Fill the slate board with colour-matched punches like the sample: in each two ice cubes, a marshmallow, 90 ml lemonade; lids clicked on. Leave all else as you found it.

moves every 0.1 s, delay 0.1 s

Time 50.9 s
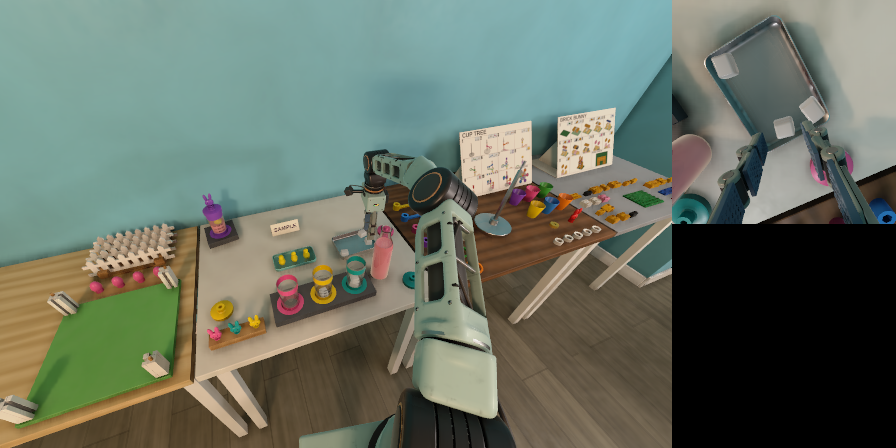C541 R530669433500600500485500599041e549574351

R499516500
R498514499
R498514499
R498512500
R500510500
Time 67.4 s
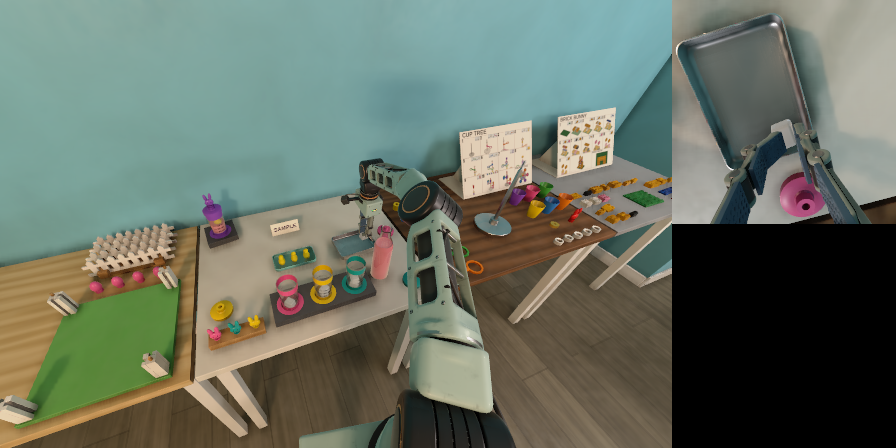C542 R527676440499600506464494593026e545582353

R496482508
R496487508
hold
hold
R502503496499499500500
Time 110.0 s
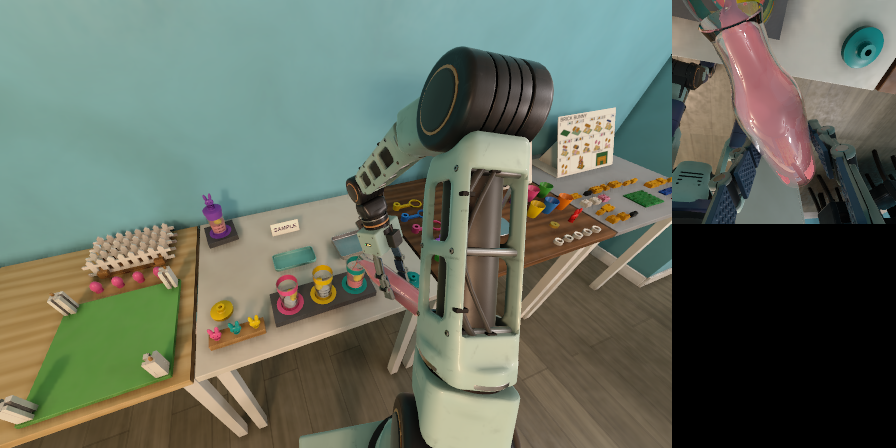C541 R540648359534589469567500574058e535524322

hold
R500498500500500499500
hold
hold
R500499500500500501500
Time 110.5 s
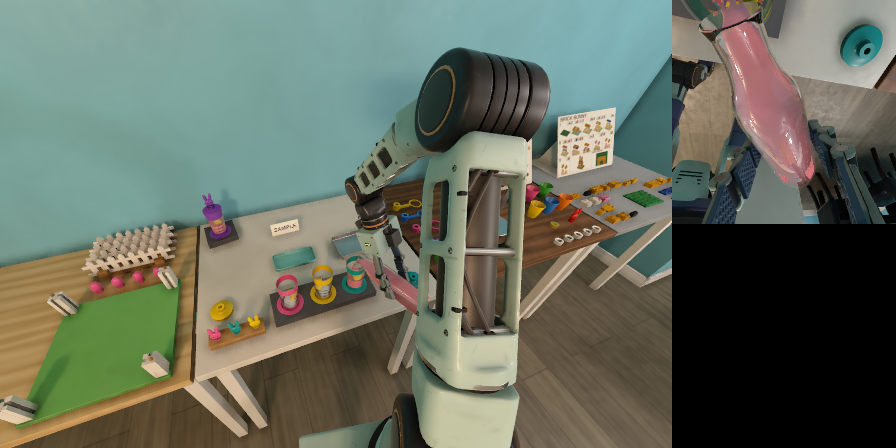C542 R540648359535588469567500574058e535524322

R500503500503500504500
R500508500507500508500
R500510500509500510500
R499510500509500510500
R498508501509500509500
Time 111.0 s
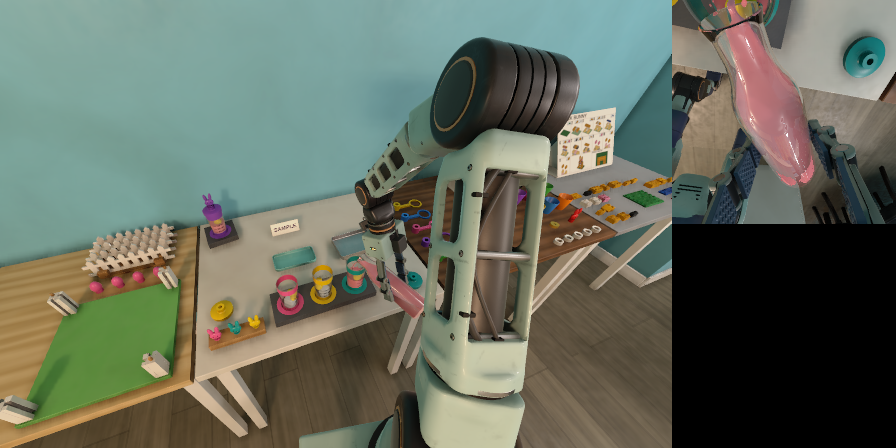C541 R540652359524595478567500574058e539521316

R498505502509500509500
R497502502509500510500
R497500503508500509500
R499499502505500506500
R499499501501500502500
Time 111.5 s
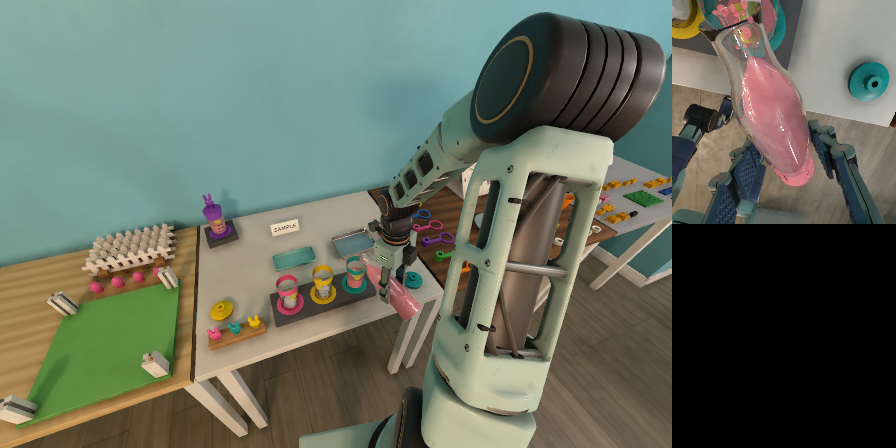C541 R539655359508599493567500574058e544517310

hold
hold
R501498499
hold
hold
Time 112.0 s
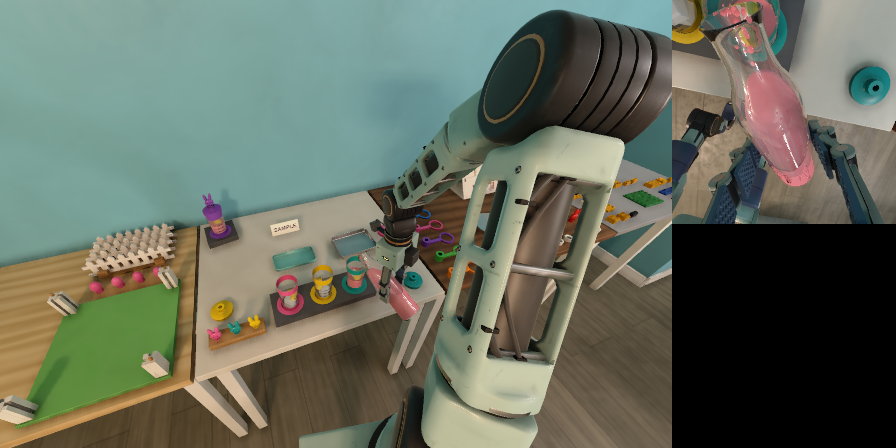C542 R539655360506600494567500574058e545517310

hold
hold
hold
hold
hold
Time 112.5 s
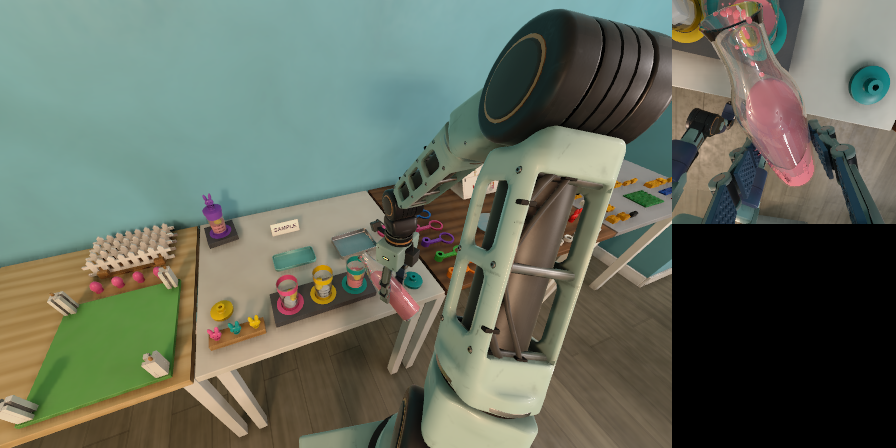C542 R539655360506600494567500574058e545517309

hold
hold
hold
hold
hold
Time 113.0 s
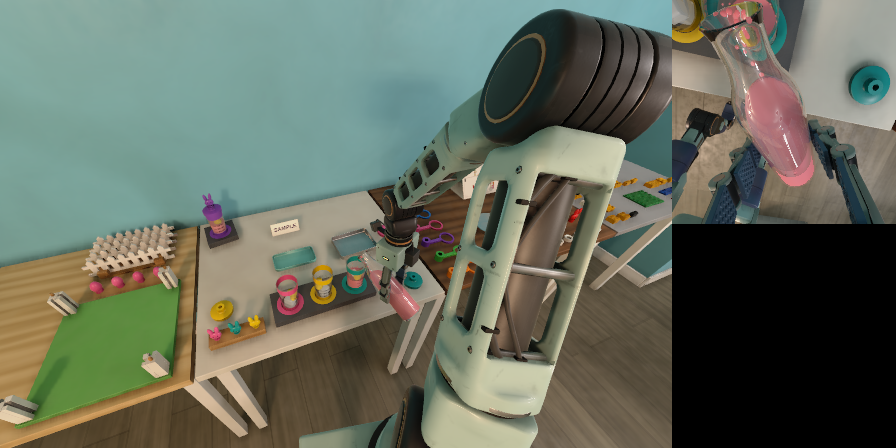C542 R539655360506600494567500574058e545517309

hold
hold
hold
hold
hold
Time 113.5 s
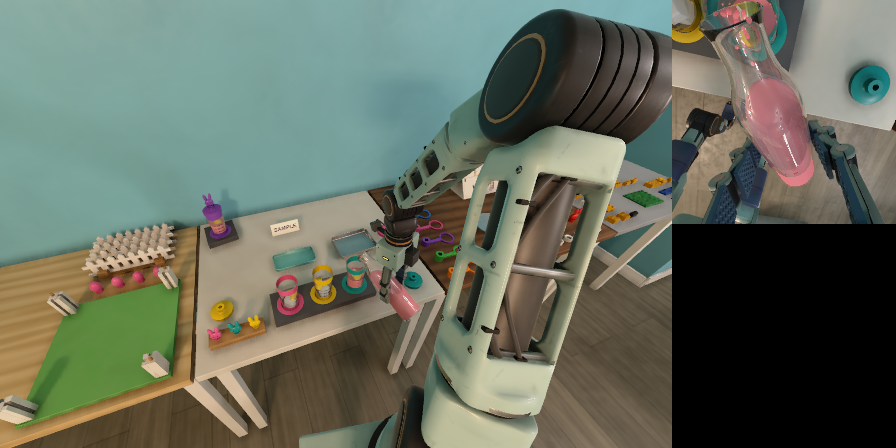C542 R539655360506600494567500574058e545517309

hold
R496493499
R490488497
R480490493
R472496490
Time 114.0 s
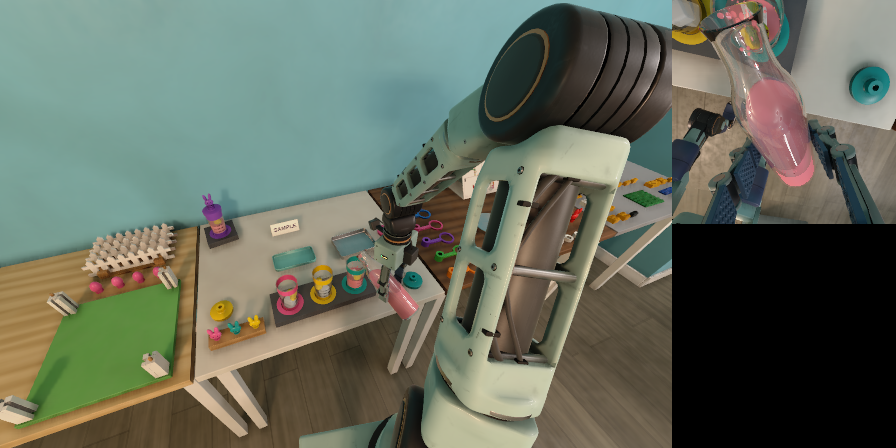C542 R537653359506600494567500574058e544516308

R465499488
R463499487
R466499488
R471500489
R481505493
